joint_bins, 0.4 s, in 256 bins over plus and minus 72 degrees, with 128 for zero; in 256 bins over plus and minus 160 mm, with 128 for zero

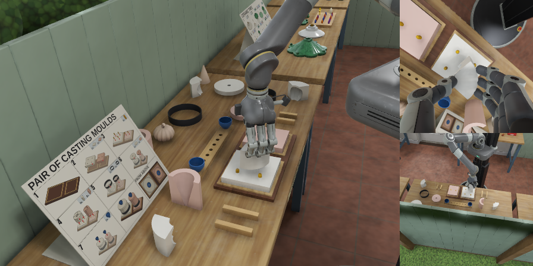R joints 25 73 62 128 -115 69 -75, 407 204 973, 4 -1 -100, -92 39 -4, 43, tips 0 -32 175, 30 29 177, 0 34 179, -30 29 178. Torso joints 980. Base. Camera -278 832 1619, 71 -45 -54, -57 -82 -7

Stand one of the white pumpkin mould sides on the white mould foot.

127 128 125 131 126 125 119 48 128 128 128 128 128 128 128 128 128 128 128 128 128 128 128 128
